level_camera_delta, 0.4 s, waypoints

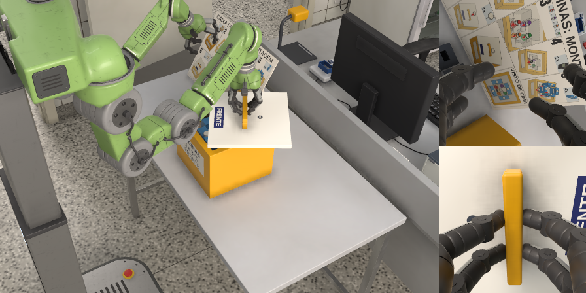R 93 1038 1288, 5 100 2, -100 5 3, 9, tips 18 -11 146, 18 14 146, -18 14 146, -18 -12 146. L -34 1029 1653, 43 80 42, 85 -51 9, 62, tips 19 53 146, 18 -24 147, -18 -52 146, -18 24 146. Base. Camera 1355, 1 68 73, 100 -1 0

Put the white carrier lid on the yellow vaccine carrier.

R482499517501487500491t500525486i500465479m500466480r500532480 L503501500500500500501t500500500i500500499m500500500r500500499 B500500500
